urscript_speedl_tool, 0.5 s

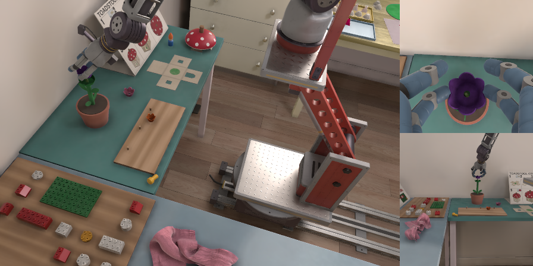R -333 687 848, -69 71 15, 21 0 98, 42, tips 18 -29 147, 18 29 147, -18 29 147, -18 -29 146. Camera 938, 6 76 65, 100 -8 0

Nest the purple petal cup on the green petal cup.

speedl(in_tool([-0.031, 0.000, 0.031, 0.00, 0.00, 0.00]), a=5)
rq_move(169)
set_thumb([0.000, 0.000, 0.000])
set_index([0.000, 0.000, 0.000])
set_middle([0.000, 0.000, 0.000])
set_ring([0.000, 0.000, 0.001])
